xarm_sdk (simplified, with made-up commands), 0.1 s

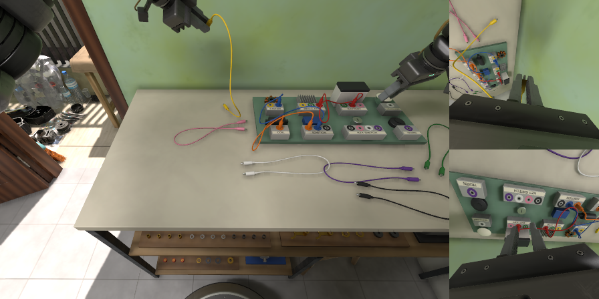R 636 -468 173, 30 11 -95, -37 93 -1, 25. L 752 57 316, 48 -57 -66, 80 -1 60, 11. Base. Camera 127 0 536, 64 0 -77, 0 -100 0
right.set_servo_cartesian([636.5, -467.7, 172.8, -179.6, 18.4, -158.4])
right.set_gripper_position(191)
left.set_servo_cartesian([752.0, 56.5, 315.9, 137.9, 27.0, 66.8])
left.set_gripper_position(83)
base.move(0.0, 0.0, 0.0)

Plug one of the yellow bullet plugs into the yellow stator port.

right.set_servo_cartesian([604.8, -467.7, 183.5, -180.0, 18.3, -151.1])
left.set_servo_cartesian([742.6, 57.0, 361.7, 146.4, 44.3, 81.8])
left.set_gripper_position(0)
